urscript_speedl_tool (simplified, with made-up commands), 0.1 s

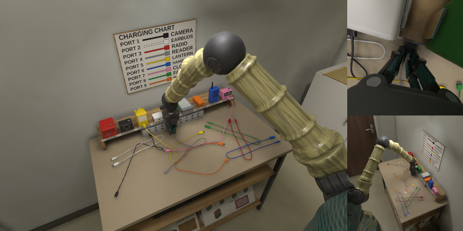R -58 818 846, -4 99 10, 91 0 41, 15. Base. Camera 852, -4 64 76, 100 5 0

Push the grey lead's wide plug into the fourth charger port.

speedl(in_tool([0.021, 0.001, 0.005, 0.00, 0.00, 0.00]), a=5)
rq_move(255)
set_base([0.000, 0.000, 0.00])
